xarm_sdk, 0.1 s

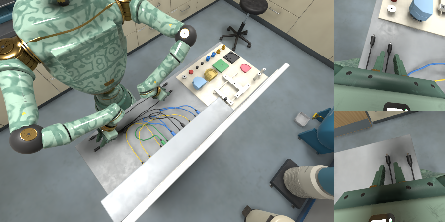R 373 -222 42, 1 -63 -78, -100 -2 0, 25. L 366 224 42, 0 63 -77, 100 0 1, 25. Base. Camera 718 -127 855, -29 31 -91, 67 75 4
right.set_servo_cartesian([373.5, -222.5, 41.9, -179.9, -38.8, -89.0])
right.set_gripper_position(190)
left.set_servo_cartesian([365.8, 224.2, 42.0, 179.3, -39.2, 90.7])
left.set_gripper_position(195)
base.move(0.0, 0.0, 0.0)

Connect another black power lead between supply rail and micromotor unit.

right.set_servo_cartesian([376.1, -242.2, 30.3, -179.5, -45.0, -89.2])
left.set_servo_cartesian([366.2, 245.4, 29.4, 179.3, -44.6, 91.3])
base.move(-0.1, 0.0, 0.0)
